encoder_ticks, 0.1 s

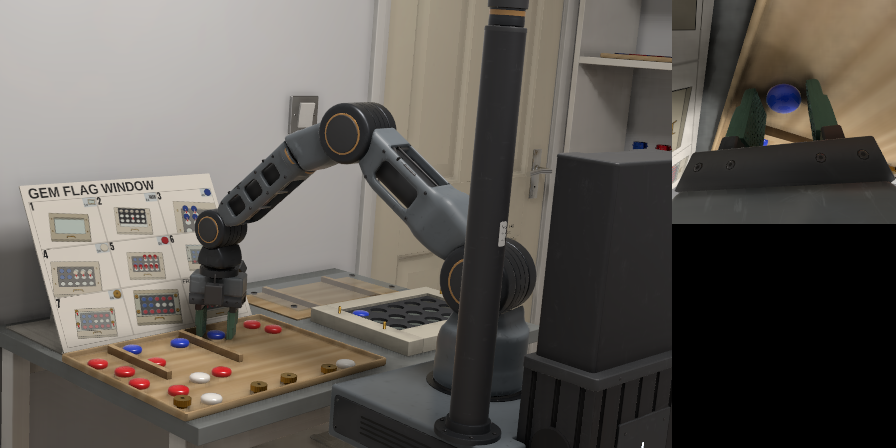R joints -13 46 86 0 48 60, 570 119 19, 0 0 -100, -73 -68 0, 43. Torso joints 471. Base. Camera -876 1196 561, 72 -67 -18, -67 -74 7
1899,2572,3027,2049,2593,2734,43,471,0,0,2048

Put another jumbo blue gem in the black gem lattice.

1899,2572,3026,2049,2594,2734,26,471,0,0,2048
